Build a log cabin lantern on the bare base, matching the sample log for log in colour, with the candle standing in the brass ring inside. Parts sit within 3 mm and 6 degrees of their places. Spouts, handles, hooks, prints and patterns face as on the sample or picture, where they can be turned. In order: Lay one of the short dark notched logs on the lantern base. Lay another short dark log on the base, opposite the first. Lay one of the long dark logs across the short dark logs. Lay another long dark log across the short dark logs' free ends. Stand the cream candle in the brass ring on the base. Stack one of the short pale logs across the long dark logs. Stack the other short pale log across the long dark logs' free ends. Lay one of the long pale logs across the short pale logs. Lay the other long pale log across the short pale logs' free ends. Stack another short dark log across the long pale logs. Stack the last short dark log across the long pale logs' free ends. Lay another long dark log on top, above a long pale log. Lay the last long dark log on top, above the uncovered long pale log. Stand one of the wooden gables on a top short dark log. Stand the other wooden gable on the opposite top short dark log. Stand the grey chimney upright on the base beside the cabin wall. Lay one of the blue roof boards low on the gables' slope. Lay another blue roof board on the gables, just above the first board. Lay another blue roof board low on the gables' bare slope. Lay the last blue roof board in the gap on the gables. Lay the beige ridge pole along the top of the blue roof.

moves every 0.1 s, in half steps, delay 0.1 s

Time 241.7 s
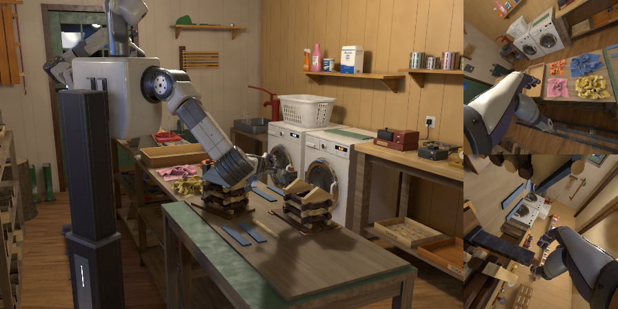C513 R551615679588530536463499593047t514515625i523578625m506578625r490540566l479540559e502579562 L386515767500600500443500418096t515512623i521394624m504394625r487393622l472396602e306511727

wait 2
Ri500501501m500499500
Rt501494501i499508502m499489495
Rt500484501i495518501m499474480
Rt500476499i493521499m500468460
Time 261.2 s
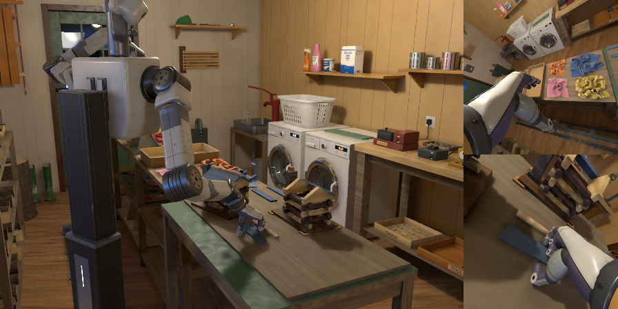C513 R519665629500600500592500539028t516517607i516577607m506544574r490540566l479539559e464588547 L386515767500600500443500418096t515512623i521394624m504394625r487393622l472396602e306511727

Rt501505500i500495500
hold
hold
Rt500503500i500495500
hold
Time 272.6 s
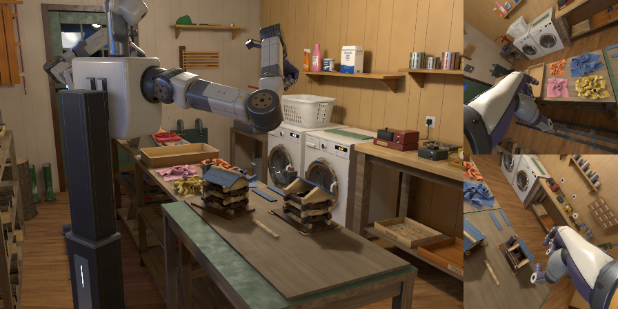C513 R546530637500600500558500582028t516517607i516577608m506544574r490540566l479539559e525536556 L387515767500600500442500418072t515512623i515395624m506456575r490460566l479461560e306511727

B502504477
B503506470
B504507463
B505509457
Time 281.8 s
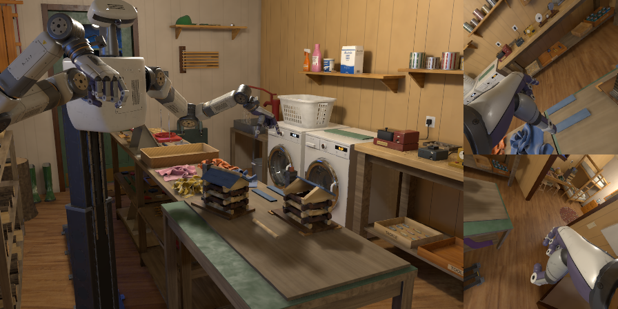C513 R422530517500600500591500458028t516517607i516577608m506544574r490540566l479539559e338536524 L541588738507600498408505460072t515512623i515395624m506456574r490460566l479461560e446569767

L484522520502494509500
L490512512
L495504505501498502500
hold
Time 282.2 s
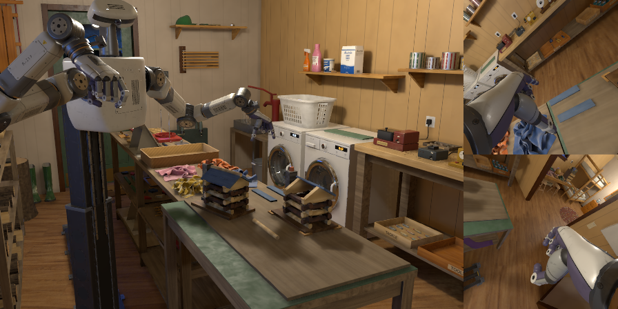C513 R422530518500600500591500458028t516517607i516577608m506544574r490540566l479539559e338536524 L537593742500600499410500456072t515512623i515395624m506456574r490460566l479461560e443570768

hold
hold
hold
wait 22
L501518498t500494502i500512502
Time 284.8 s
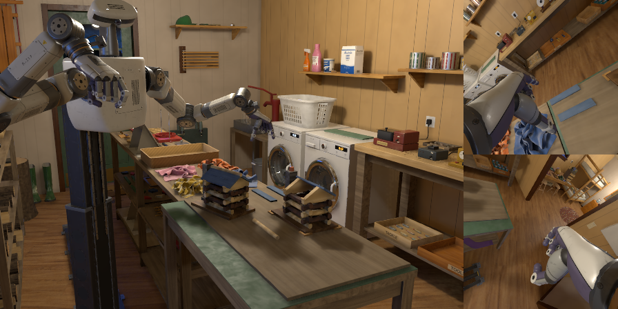C513 R422530518500600500591500458028t516517607i516577608m506544574r490540566l479539559e338536524 L537593743500600500410500456072t515512623i515395624m506456574r490460566l479461560e443570768

L502536499t500488501i500517498
L501560498i500516496
R500500500 L503572497t500489499i500513487
L502588494t500491495i501512485
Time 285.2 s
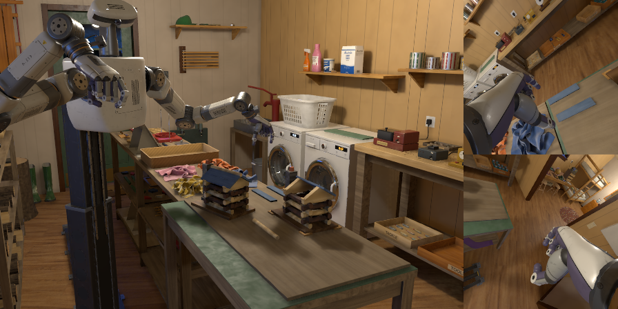C513 R422530518500600500591500458028t516517607i516577608m506544574r490540566l479539559e338536524 L537597742500600500410500456056t515504625i515409624m506456574r490460566l479461560e442572767

L504594495t500489489i500505492
L501598496t501488483i501503494
L501600496t501491487i500499499
L502600494t499495502i501506496m500500499r500500499l500500499
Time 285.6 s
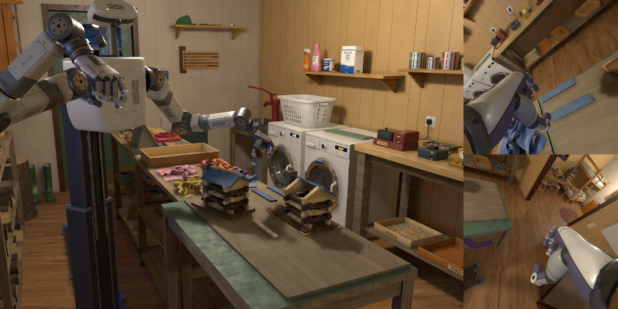C513 R422530518500600500591500458028t516517607i516577608m506544574r490540566l479539559e338536524 L537618741500600500410500456034t516488614i516421610m506456574r490460566l479461560e438578762

L504600495t499501501i500501499m500500499r500499500l501500500
L504598495t499498498i500502499e497524472
L502598494t501490493i501506499m500500498r500499498l500499498
L502590494t500501500i500501500m500500501r500501500l499500500
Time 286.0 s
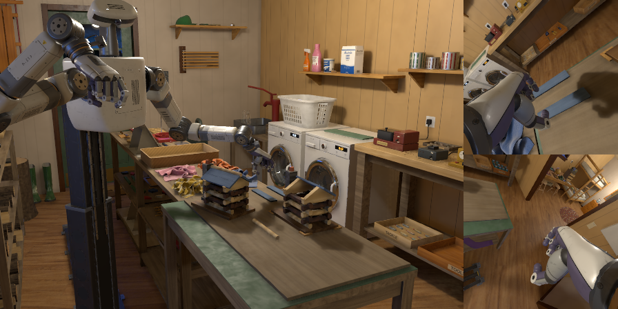C513 R422530518500600500591500458028t516517607i516577608m506544574r490540566l479539559e338536524 L538639740500600500410500456029t516484611i516424607m506456574r490460566l479461560e437584756

L501580496t500502498i499498500m500500501r500500501l500500501
L501564498i499495501l500500501
L500546500
L500524500
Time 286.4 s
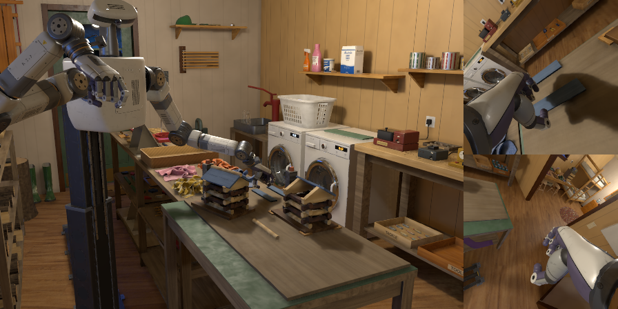C513 R422530518500600500591500458028t516517607i516577608m506544574r490540566l479539559e338536524 L538656739500600500410500456027t516483607i516424607m506456574r490460566l479461560e437589750

hold
hold
hold
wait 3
L499514502
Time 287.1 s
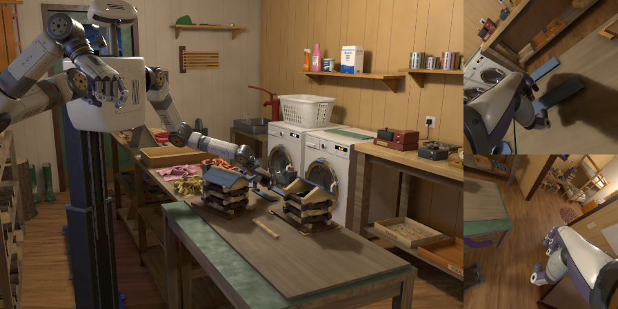C513 R422530517500600500591500458028t516517607i516577608m506544574r490540566l479539559e338536524 L538659739500600500410500456028t516483606i516423608m506456574r490459566l478461559e438590748

L499526502502500501500
L498528499
L501522498
L500518500
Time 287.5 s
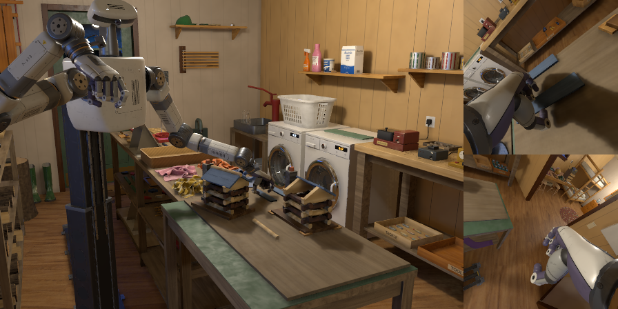C513 R422530518500600500591500458028t516517607i516577608m506544574r490540566l479539559e338536524 L538663740500600501410500456028t516483606i516423608m506456574r490459566l478461559e438590747

L500514500
L500508500
hold
hold
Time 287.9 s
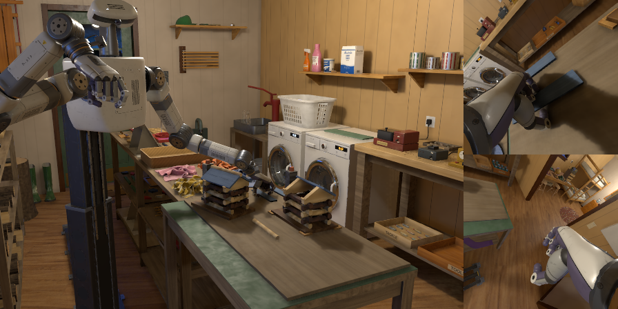C513 R422530517500600500591500458028t516517607i516577608m506544574r490540566l479539559e338536524 L538665740500600501410500456028t516483606i516423607m506456574r490459566l478461559e439591745

hold
Lt501495500i501505500
hold
hold
Li500505501
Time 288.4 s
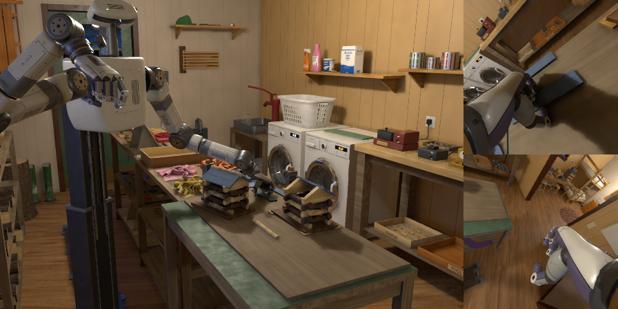C513 R422530518500600500591500458028t516517607i516577608m506544574r490540566l479539559e338536524 L538666740500600501410500456022t516479606i517427607m506456574r490459566l478461559e439591745

Lt500498500
Li500505501
Lt500503500i500501500
Lt500500499i501503498m500500499r500500499
Lt500497499i501505498m500500497r500500497l501500497
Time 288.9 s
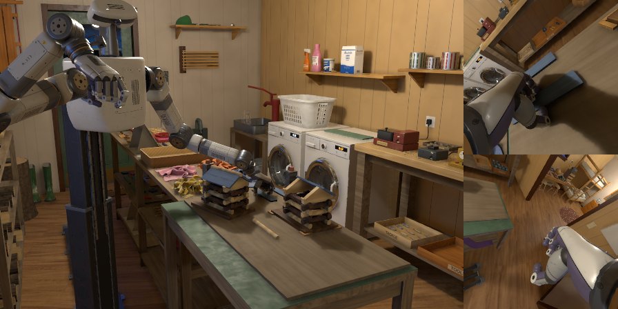C513 R422530517500600500591500458028t516517607i516577608m506544574r490540566l479539559e338536524 L538665740500600501410501456021t517479607i517429608m506456574r490459566l478461559e439591745

Lt500494499i501507498
L498498499m500500497r500500497
L500482500t501494499i501506499m500500497r500500497l501500498
L501458502m500500497r500500497l501500498
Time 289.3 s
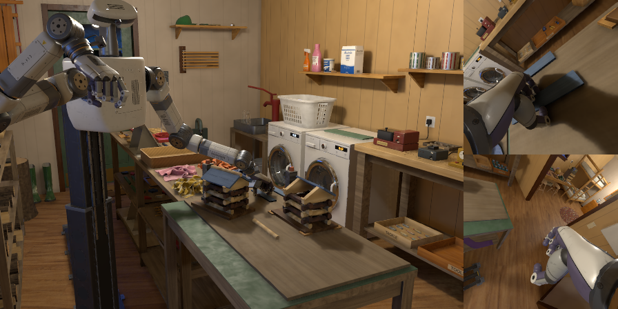C513 R422530517500600500591500458028t516517607i516577608m506544574r490540566l479539559e338536524 L538665739500600501410500456019t516478606i517431607m506456571r490460563l479461557e438591745

L501430502i501507498m500500497r500500497l500500498
L500408500t500494498m500500497r500500497l500500498e495476540
L500392500e500470546
L500388500m500500497r500499497l500499498
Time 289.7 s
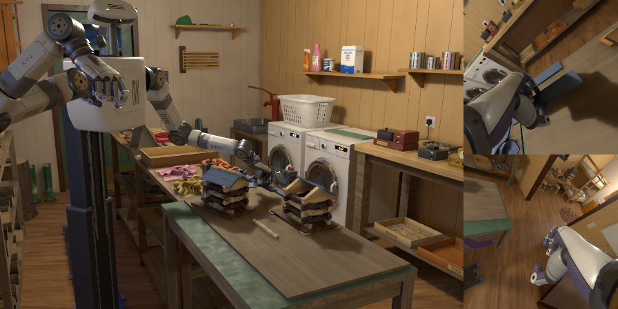C513 R422530518500600500591500458028t516517607i516577608m506544574r490540566l479539559e338536524 L538653740500600501410500456019t517477607i517431608m506456567r490460560l479460554e437588751

L502386501
L502386499
L503384497m500499498r499499499l500499499
L503386488500500500500
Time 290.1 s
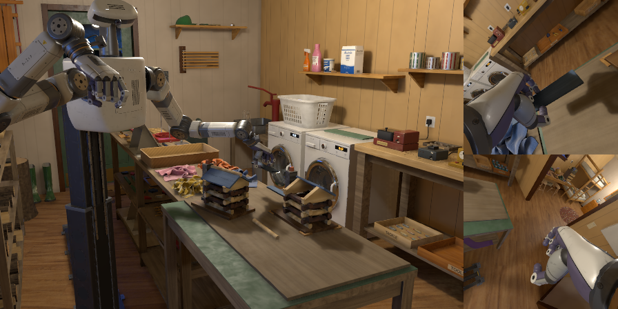C513 R422530518500600500591500458028t516517607i516577608m506544574r490540566l479539559e338536524 L538626739500600501410501456019t517477607i517431608m506456564r490459557l479459552e438582758

L512400464502500494500e534478505
L520416437505500491500r500499499l500499499
L528446412508500488500
L533474397507500483500
